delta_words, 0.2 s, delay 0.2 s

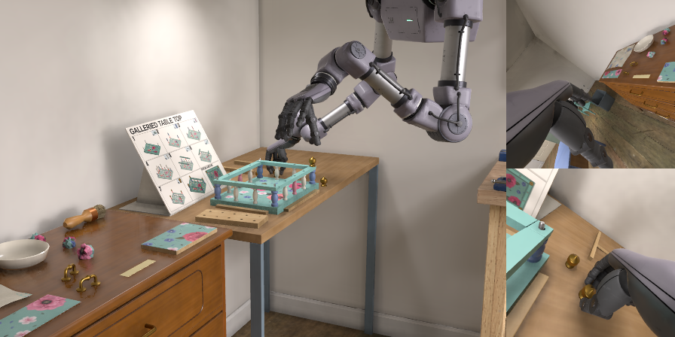R 82 580 2418, 0 100 0, -80 0 61, 23, tips 15 27 124, 22 66 125, 5 65 125, -11 40 66, -27 37 59. L 107 288 1540, -4 93 -35, 77 26 59, 96, tips 15 12 123, 26 -105 124, 5 -106 125, -16 -106 122, -40 -102 103. Base. Camera 604, 0 23 97, 100 1 0

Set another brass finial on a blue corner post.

R right 0 close 16t500504499i500497500m500496499r500501499l500500500 L right 0 B500500500
